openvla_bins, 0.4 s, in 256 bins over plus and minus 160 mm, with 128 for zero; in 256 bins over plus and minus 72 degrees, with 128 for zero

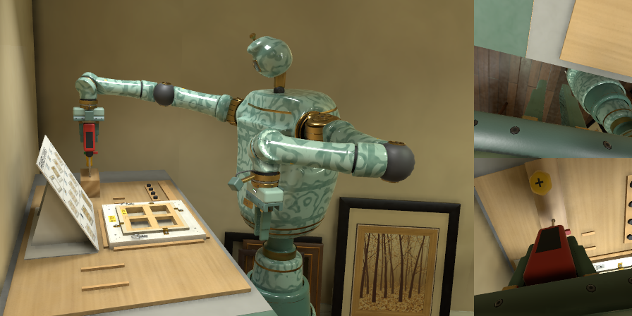R -574 -74 1705, -6 97 22, 94 -3 35, 42. L 59 180 1057, -5 97 22, -36 -23 91, 21. Base. Camera 1450, 5 -97 -22

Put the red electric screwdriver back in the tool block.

127 144 132 128 128 128 73 128 128 128 128 128 128 48 128 128 128
